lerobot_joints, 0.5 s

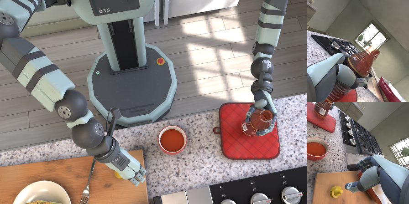R joints 129 13 44 79 25 -23 -47, 611 -37 1066, -1 0 -100, 77 64 -1, 52, tips 12 7 105, 17 71 105, 3 72 105, -11 72 103. L joints 95 76 40 102 -49 3 -2, 557 334 1028, 56 -82 10, -83 -56 4, 37, tips 13 -17 103, 17 -70 104, 3 -64 105, -10 -67 102. Torso joints 742. Camera 736 15 1923, -32 5 -95, 19 98 -2
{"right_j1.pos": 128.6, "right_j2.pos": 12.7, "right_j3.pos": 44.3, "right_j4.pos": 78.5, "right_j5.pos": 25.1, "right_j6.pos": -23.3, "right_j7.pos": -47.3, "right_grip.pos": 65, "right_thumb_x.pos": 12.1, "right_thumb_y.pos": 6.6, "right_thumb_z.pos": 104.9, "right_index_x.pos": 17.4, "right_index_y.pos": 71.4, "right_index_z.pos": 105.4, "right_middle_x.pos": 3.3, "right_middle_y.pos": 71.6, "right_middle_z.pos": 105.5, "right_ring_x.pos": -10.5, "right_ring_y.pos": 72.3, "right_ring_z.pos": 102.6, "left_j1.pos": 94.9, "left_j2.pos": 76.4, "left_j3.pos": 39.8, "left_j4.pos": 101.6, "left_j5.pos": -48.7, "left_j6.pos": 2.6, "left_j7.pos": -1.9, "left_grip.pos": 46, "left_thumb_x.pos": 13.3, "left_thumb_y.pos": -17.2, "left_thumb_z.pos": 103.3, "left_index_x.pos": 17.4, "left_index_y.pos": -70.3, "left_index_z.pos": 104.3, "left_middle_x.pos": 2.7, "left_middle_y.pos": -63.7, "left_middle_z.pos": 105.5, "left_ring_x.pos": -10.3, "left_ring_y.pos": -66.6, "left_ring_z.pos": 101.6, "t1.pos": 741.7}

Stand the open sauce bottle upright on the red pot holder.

{"right_j1.pos": 128.4, "right_j2.pos": 12.6, "right_j3.pos": 44.3, "right_j4.pos": 78.2, "right_j5.pos": 25.1, "right_j6.pos": -23.5, "right_j7.pos": -47.4, "right_grip.pos": 66, "right_thumb_x.pos": 12.2, "right_thumb_y.pos": 6.1, "right_thumb_z.pos": 104.1, "right_index_x.pos": 17.3, "right_index_y.pos": 70.9, "right_index_z.pos": 105.0, "right_middle_x.pos": 3.3, "right_middle_y.pos": 71.0, "right_middle_z.pos": 105.1, "right_ring_x.pos": -10.5, "right_ring_y.pos": 72.5, "right_ring_z.pos": 102.6, "left_j1.pos": 92.8, "left_j2.pos": 74.8, "left_j3.pos": 39.4, "left_j4.pos": 99.8, "left_j5.pos": -51.2, "left_j6.pos": 2.8, "left_j7.pos": -1.2, "left_grip.pos": 28, "left_thumb_x.pos": 17.2, "left_thumb_y.pos": -55.0, "left_thumb_z.pos": 88.3, "left_index_x.pos": 17.4, "left_index_y.pos": -52.4, "left_index_z.pos": 102.9, "left_middle_x.pos": 3.8, "left_middle_y.pos": -51.2, "left_middle_z.pos": 101.8, "left_ring_x.pos": -10.2, "left_ring_y.pos": -62.1, "left_ring_z.pos": 101.4, "t1.pos": 741.8}
